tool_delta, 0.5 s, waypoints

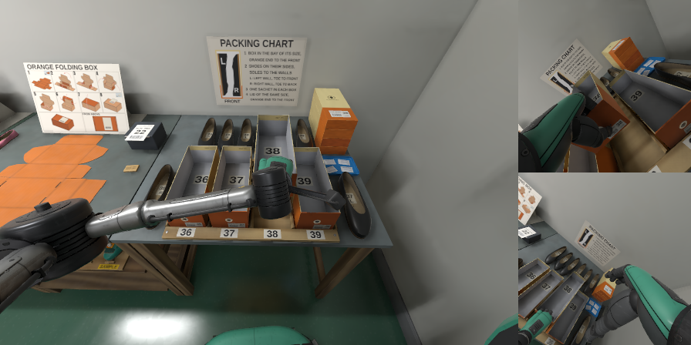R 96 -74 367, 0 100 0, -8 0 100, 96, tips 15 -12 123, 21 106 124, 4 106 125, -13 107 122, -28 104 102. L 57 388 329, 0 96 27, -20 26 -94, 0, tips 16 -39 124, 23 -52 126, 4 -50 125, -13 -48 122, -27 -49 109. Base. Head -5 41. Camera 540, 0 71 70, 100 -1 0

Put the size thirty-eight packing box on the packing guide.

R500500500 L511548552501497498500t501481492i497512495m500504497r501503498l500500500
